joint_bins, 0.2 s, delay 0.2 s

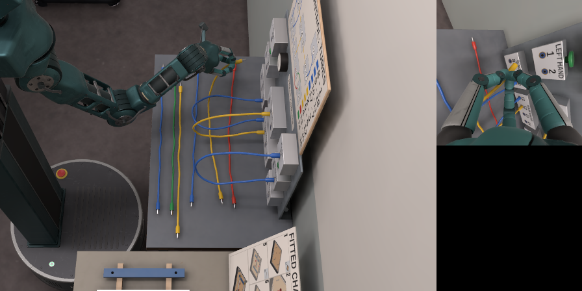R joints -19 25 106 35 -101 59, 579 244 998, 73 28 -63, 60 -69 40, 0, tips 0 -8 153, 2 1 151, -8 5 153. Torso joints 686. Base. Camera 426 -769 2428, 7 45 -89, 100 -3 6

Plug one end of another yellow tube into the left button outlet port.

125 133 125 112 136 146 87 128 128 128 128 128 128 128 128 128 128 128 128 128
